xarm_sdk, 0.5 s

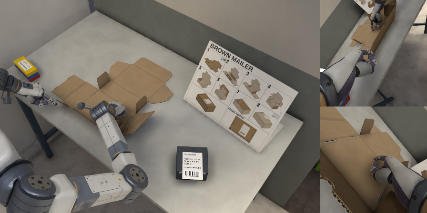R 562 37 3, 1 3 -100, 93 36 2, 0, tips 32 78 94, 29 120 117, 6 40 64, -10 38 59, -22 38 54. L 385 296 70, 1 0 -100, -86 52 0, 0, tips 32 -78 94, 29 -110 121, 5 -40 64, -10 -38 59, -22 -37 55. Base. Camera -1 -675 1219, 48 38 -79, 63 -78 0
right.set_servo_cartesian([562.3, 37.3, 3.3, 179.0, -1.6, 111.1])
right.set_gripper_position(0)
right.move_thumb(32.2, 77.8, 94.2)
right.move_index(29.4, 119.5, 117.0)
right.move_middle(5.7, 40.1, 63.9)
right.move_ring(-9.5, 37.7, 58.6)
right.move_little(-21.9, 37.8, 54.3)
left.set_servo_cartesian([384.7, 296.0, 70.2, -179.8, 0.3, -121.1])
left.set_gripper_position(0)
left.move_thumb(32.4, -77.9, 94.2)
left.move_index(29.1, -110.0, 121.5)
left.move_middle(5.2, -40.2, 63.7)
left.move_ring(-10.0, -37.7, 58.9)
left.move_little(-22.1, -37.4, 54.8)
base.move(0.0, 0.0, 0.0)

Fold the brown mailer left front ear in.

right.set_servo_cartesian([558.6, 33.8, -19.6, 185.0, -0.3, 111.1])
right.move_thumb(33.1, 77.8, 94.1)
right.move_index(29.1, 89.3, 126.1)
right.move_ring(-9.6, 37.7, 58.5)
right.move_little(-21.5, 37.3, 55.1)
left.set_servo_cartesian([392.6, 298.4, 65.5, -180.0, 0.1, -121.1])
left.move_thumb(32.5, -77.8, 94.1)
left.move_index(29.2, -109.3, 121.0)
left.move_middle(5.2, -39.9, 63.7)
left.move_ring(-10.0, -37.3, 59.3)
left.move_little(-22.0, -37.4, 54.8)
